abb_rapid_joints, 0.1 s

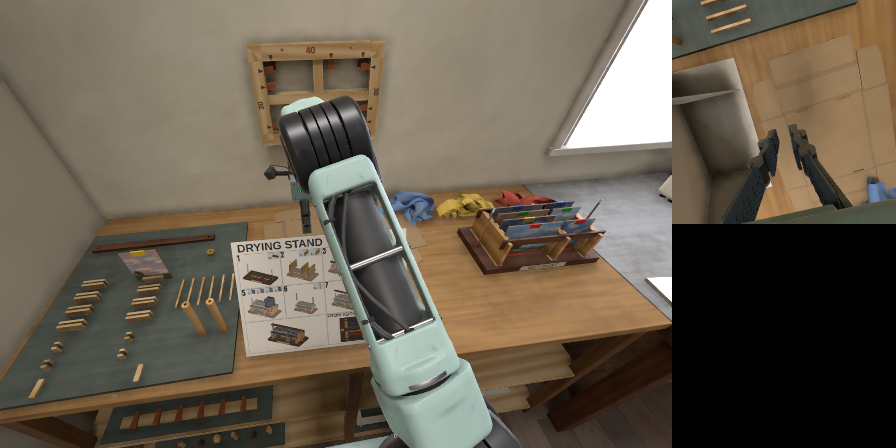R joints -20 49 -16 70 13 63 93, 638 115 185, 1 0 -100, 100 1 1, 20. Torso joints 453. Base. Camera 3 123 746, 74 -11 -67, -15 -99 0
MoveAbsJ [-19.6,48.6,-15.7,69.5,12.9,63.1,92.8], vmax, fine, tool0;
g_MoveTo 20.0;
Set_torso [452.6];
Set_base [0.0,0.0,0.0];

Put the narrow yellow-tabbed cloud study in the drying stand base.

Set_base [0.0,33.9,0.0];
